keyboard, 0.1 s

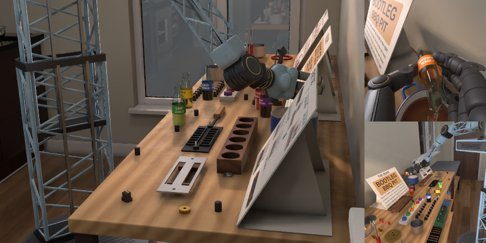R 368 402 1595, 76 33 56, 60 -6 -79, 37, tips 0 -22 174, 30 23 177, 0 38 179, -30 10 172. Base. Camera 546, -1 30 96, 100 3 0

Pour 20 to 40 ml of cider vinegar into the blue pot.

> x15
